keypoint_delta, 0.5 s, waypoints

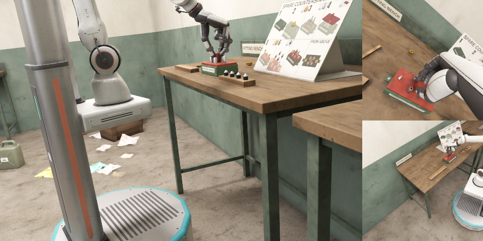R 148 104 1378, 4 100 3, 96 -5 29, 14, tips 21 47 176, 34 82 178, 9 83 177, -14 61 79, -31 59 72. Base. Camera 1058, -3 28 96, 99 11 0

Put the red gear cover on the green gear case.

R500501500476501493523499507t500487500i500518500m500516500r500499502l500499502 B500500500
